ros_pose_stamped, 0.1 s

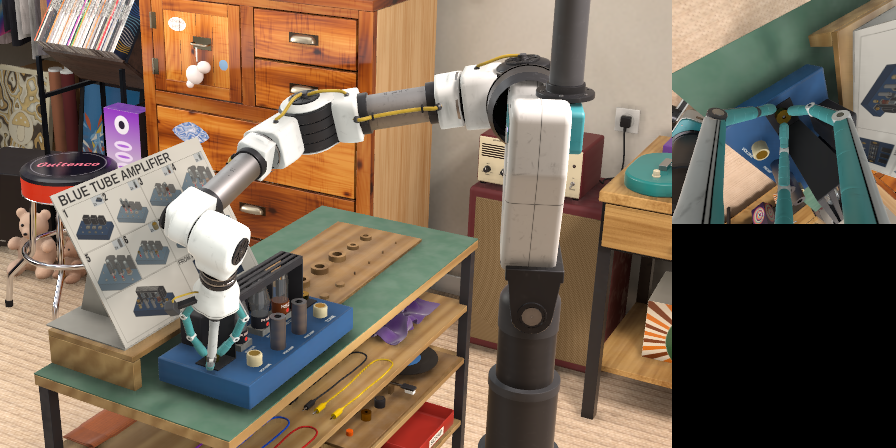R 548 11 77, 18 -38 -91, 16 -90 41, 23, tips 0 -21 199, 12 6 198, -16 10 198. Base. Camera 117 1662 992, 12 -92 -37, -99 -13 1
pose: {position: {x: 0.5477, y: 0.0106, z: 0.0766}, orientation: {x: 0.972, y: 0.096, z: 0.074, w: 0.203}}
gripper: {position: 0.0226}
thumb: {thumb_x: 0.0000, thumb_y: -0.0207, thumb_z: 0.1986}
index: {index_x: 0.0118, index_y: 0.0063, index_z: 0.1980}
middle: {middle_x: -0.0164, middle_y: 0.0098, middle_z: 0.1982}
base: {forward: 0.0000, left: 0.0000, turn_left: 0.000}

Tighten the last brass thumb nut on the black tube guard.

pose: {position: {x: 0.5480, y: 0.0098, z: 0.0746}, orientation: {x: 0.963, y: -0.157, z: 0.095, w: 0.197}}
gripper: {position: 0.0036}
thumb: {thumb_x: 0.0000, thumb_y: -0.0143, thumb_z: 0.1969}
index: {index_x: 0.0072, index_y: 0.0042, index_z: 0.1967}
middle: {middle_x: -0.0101, middle_y: 0.0057, middle_z: 0.1965}
base: {forward: 0.0000, left: 0.0001, turn_left: 0.000}
